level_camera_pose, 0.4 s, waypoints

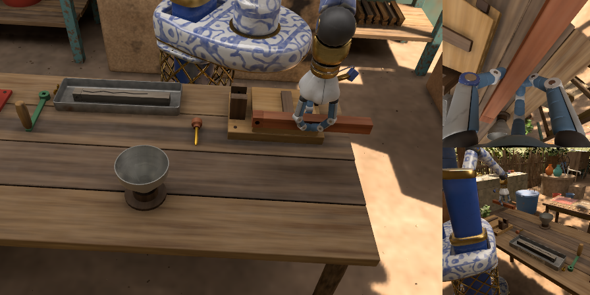R 239 632 716, 0 100 0, -4 0 -100, 20, tips 0 -27 145, 5 12 140, -5 12 140. Base. Camera 1543, 3 71 70, 100 -5 0
R560658429500600500496500400020t500500500i500500500m500500500 B500500500

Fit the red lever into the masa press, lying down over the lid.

R560658429500600500496500400028t500542472i473475469m528475468 B494507500
